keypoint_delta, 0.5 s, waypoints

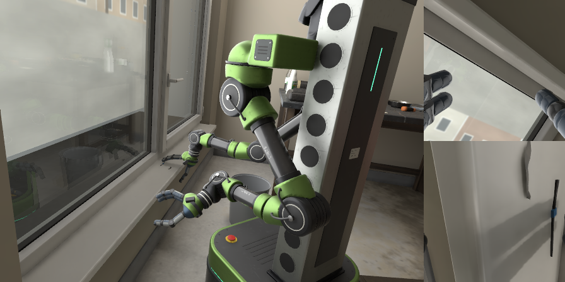R -152 618 1414, -74 67 10, -66 -74 10, 126, tips 0 -75 146, 12 74 147, -12 74 147. L -131 533 865, -96 27 4, 9 46 -89, 80, tips 0 49 146, 12 -48 147, -12 -48 147. Camera 967, 3 29 96, 100 -10 0

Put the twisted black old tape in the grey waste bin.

R500506501499500500499500500i500500500m500500500 L500500500t500500500i500500500m500500500
